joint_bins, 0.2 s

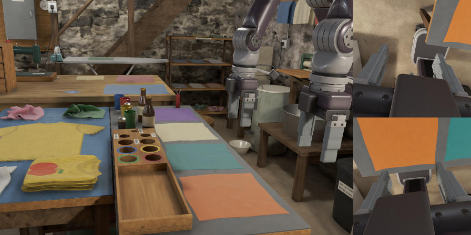R joints -20 35 17 98 0 28 18, 442 -48 223, 2 0 -100, 5 -100 0, 76. L joints 11 23 20 112 0 24 -14, 402 258 247, 2 0 -100, -4 -100 0, 76. Torso joints 841. Base. Camera 822 812 486, -21 -94 -28, -98 21 3

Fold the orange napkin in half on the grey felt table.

136 136 128 121 125 125 118 187 110 142 128 114 128 126 143 187 128 128 128 128
